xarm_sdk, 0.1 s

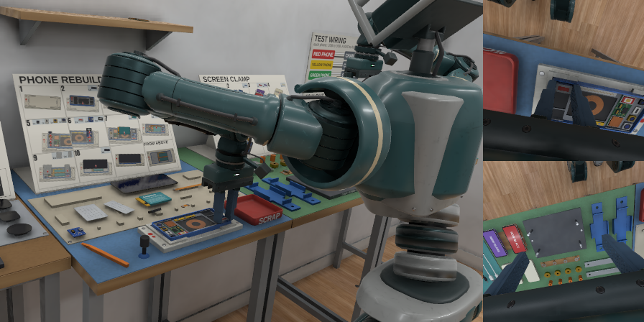R 312 -272 271, 0 0 -100, 0 100 0, 110. L 316 176 32, 0 1 -100, 1 100 1, 23. Base. Camera -346 793 460, 68 -67 -31, -67 -73 11
right.set_servo_cartesian([312.1, -272.3, 270.7, 180.0, 0.0, 180.0])
right.set_gripper_position(850)
left.set_servo_cartesian([315.7, 176.5, 32.1, 179.2, -0.2, 179.7])
left.set_gripper_position(180)
base.move(0.0, 0.0, 0.0)

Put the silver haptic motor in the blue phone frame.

left.set_servo_cartesian([315.7, 176.5, 32.2, 179.2, -0.1, 179.6])
left.set_gripper_position(296)
base.move(-0.1, 0.2, 0.0)
